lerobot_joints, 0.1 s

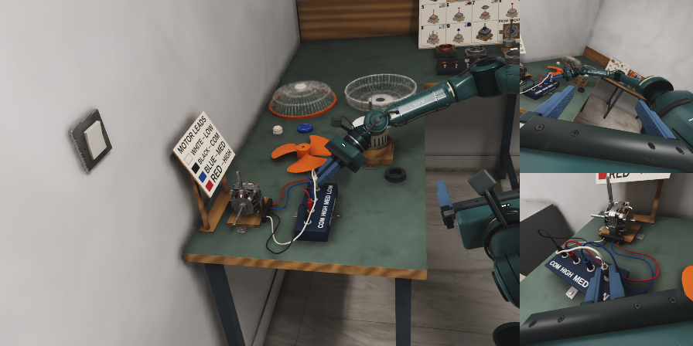R joints 54 66 -68 79 -61 23 -48, 618 -377 63, 76 42 -50, 49 -87 1, 11. L joints 37 32 -7 122 -64 74 -15, 358 81 347, -6 -99 -8, -97 4 23, 110. Torso joints 325. Base. Camera 567 686 781, 16 -83 -53, -98 -9 -16
{"right_j1.pos": 54.4, "right_j2.pos": 65.7, "right_j3.pos": -68.3, "right_j4.pos": 78.7, "right_j5.pos": -60.9, "right_j6.pos": 22.9, "right_j7.pos": -47.9, "right_grip.pos": 10, "left_j1.pos": 37.2, "left_j2.pos": 32.0, "left_j3.pos": -7.1, "left_j4.pos": 122.3, "left_j5.pos": -63.9, "left_j6.pos": 74.1, "left_j7.pos": -14.5, "left_grip.pos": 100, "t1.pos": 325.2, "forward.pos": 0.0, "left.pos": 0.0, "turn_left.pos": 0.0}

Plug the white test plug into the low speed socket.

{"right_j1.pos": 53.8, "right_j2.pos": 65.2, "right_j3.pos": -68.1, "right_j4.pos": 78.0, "right_j5.pos": -60.4, "right_j6.pos": 23.4, "right_j7.pos": -48.8, "right_grip.pos": 0, "left_j1.pos": 37.3, "left_j2.pos": 31.9, "left_j3.pos": -7.1, "left_j4.pos": 122.2, "left_j5.pos": -63.9, "left_j6.pos": 74.1, "left_j7.pos": -14.5, "left_grip.pos": 100, "t1.pos": 325.0, "forward.pos": -0.2, "left.pos": 0.0, "turn_left.pos": 0.0}
